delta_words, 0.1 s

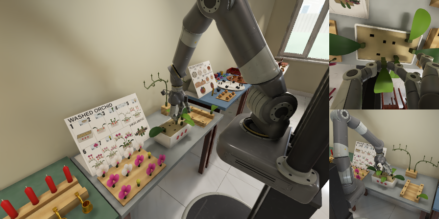R 89 483 800, 7 100 5, 57 -8 82, 11, tips 0 -18 175, 30 95 176, 0 16 177, -30 97 176. Base. Camera 642, 1 48 88, 100 -3 0

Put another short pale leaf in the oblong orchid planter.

R left 7 down 16 near 14 cw 4 close 10t500528486i500500500m500459475r500500500 B500500500
